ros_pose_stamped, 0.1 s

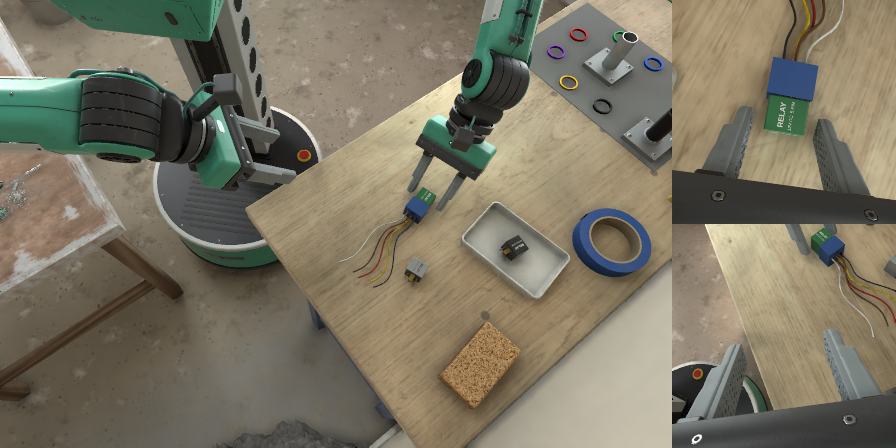R 395 311 1022, -35 60 -72, 87 50 -1, 60. L 337 544 869, 48 -27 -84, -50 -87 0, 48. Camera 709 441 1526, -41 -6 -91, -15 99 0
right_pose: {position: {x: 0.3949, y: 0.3112, z: 1.0225}, orientation: {x: -0.465, y: -0.802, z: -0.184, w: 0.326}}
right_gripper: {position: 0.0604}
left_pose: {position: {x: 0.3375, y: 0.5438, z: 0.8687}, orientation: {x: 0.927, y: -0.246, z: 0.275, w: 0.071}}
left_gripper: {position: 0.0479}

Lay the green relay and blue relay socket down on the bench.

right_pose: {position: {x: 0.3948, y: 0.3113, z: 1.0225}, orientation: {x: -0.465, y: -0.802, z: -0.184, w: 0.326}}
left_pose: {position: {x: 0.3368, y: 0.5441, z: 0.8726}, orientation: {x: 0.927, y: -0.246, z: 0.275, w: 0.071}}
